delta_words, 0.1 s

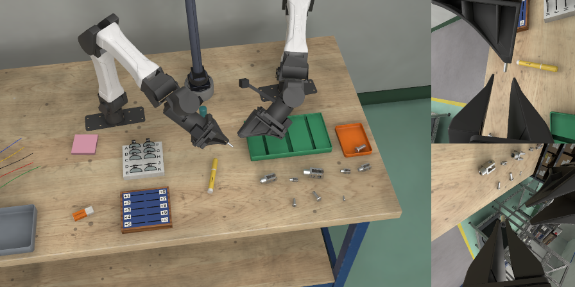R -1 1215 946, 76 58 -29, 65 -66 38, 8. L 47 1197 958, -63 59 -50, -5 62 78, 26. Camera 1394, -2 79 61, 100 2 0

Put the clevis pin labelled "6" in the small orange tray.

R right 0 tipaway 0 close 8 L left 2 tipleft 1 close 1
